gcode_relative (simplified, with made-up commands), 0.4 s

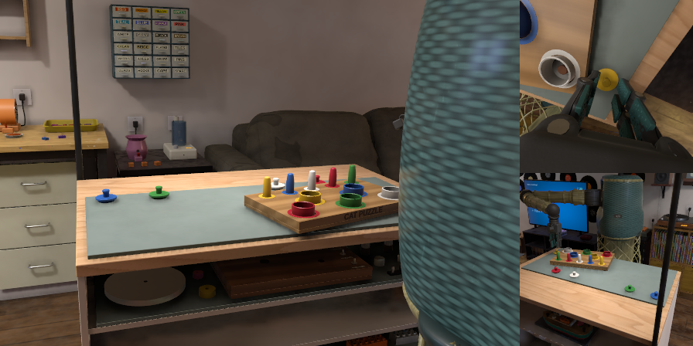R 467 -403 80, 0 0 -100, -17 -98 0, 32. Camera -239 676 380, 76 -61 -24, -62 -78 2

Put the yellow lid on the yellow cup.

G91 G1 X-2.3 Y-2.9 Z-4.1 A0.3 B0.0 C-0.5 S31.9
